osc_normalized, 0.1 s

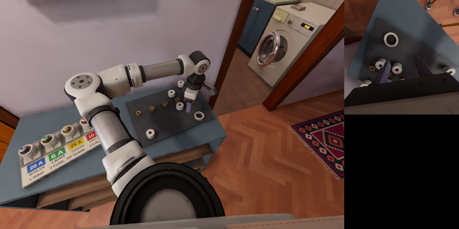R 672 -123 915, -1 1 -100, -89 45 1, 62. Base. Camera 244 -5 1420, 60 -4 -80, -6 -100 0

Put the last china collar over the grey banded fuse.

[0.002, -0.082, -0.061, 0.000, 0.000, 0.000, -0.13, 0.000, 0.000, 0.000]
